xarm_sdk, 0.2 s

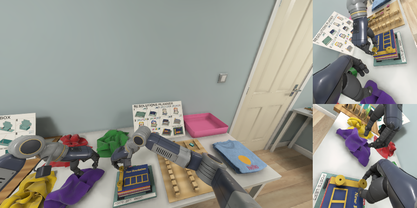R 501 81 105, 0 0 -100, 35 94 0, 11, tips 15 29 124, 16 65 125, 7 44 64, -10 42 57, -22 41 52. L 491 220 154, 0 0 -100, -50 87 0, 34, tips 15 -22 124, 24 -71 126, 6 -71 125, -10 -40 66, -21 -39 60. Base. Head -12 24. Camera 125 -17 615, 89 -19 -41, -21 -98 0
right.set_servo_cartesian([500.5, 80.8, 104.8, -179.8, -0.2, 159.5])
right.set_gripper_position(95)
right.move_thumb(15.1, 28.8, 123.9)
right.move_index(15.5, 65.1, 125.1)
right.move_middle(6.9, 44.2, 64.1)
right.move_ring(-9.8, 41.9, 57.3)
right.move_little(-21.5, 40.7, 52.2)
left.set_servo_cartesian([491.0, 219.7, 154.0, -179.9, 0.2, -149.9])
left.set_gripper_position(302)
left.move_thumb(14.6, -22.2, 124.2)
left.move_index(24.0, -71.3, 125.5)
left.move_middle(6.1, -71.3, 125.4)
left.move_ring(-9.6, -40.1, 66.2)
left.move_little(-21.1, -38.9, 59.9)
base.move(0.0, 0.0, 0.0)
head.move(-12.0, 24.0)

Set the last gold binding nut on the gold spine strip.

right.set_servo_cartesian([502.5, 85.5, 104.1, -179.8, 0.3, 160.0])
right.set_gripper_position(0)
right.move_thumb(15.4, 36.1, 122.1)
right.move_index(16.4, 58.3, 123.3)
right.move_middle(6.9, 44.3, 64.1)
right.move_ring(-9.9, 41.9, 57.1)
right.move_little(-21.2, 40.8, 52.1)
left.set_servo_cartesian([491.0, 219.1, 154.1, -180.0, 0.2, -149.9])
left.set_gripper_position(300)
left.move_thumb(14.7, -22.3, 124.2)
left.move_index(23.9, -70.9, 125.5)
left.move_middle(6.1, -71.4, 125.3)
left.move_ring(-9.6, -40.1, 66.3)
left.move_little(-20.8, -38.9, 59.9)
